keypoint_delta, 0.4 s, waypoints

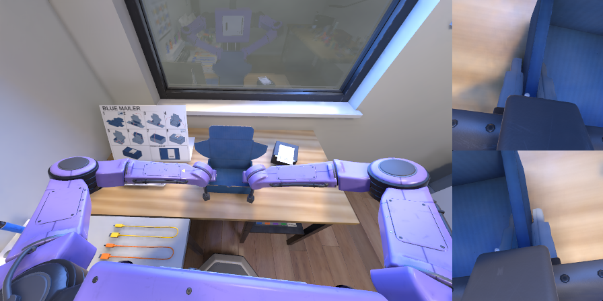R 122 656 376, 3 87 49, 100 -1 -6, 14. L -87 654 386, 3 87 48, 100 0 -5, 15. Base. Head 5 50. Camera 683, 0 76 64, 100 0 0

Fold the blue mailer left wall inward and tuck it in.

R500508499506498503497498504 L501501500494498504502498504 B500500500 E500501
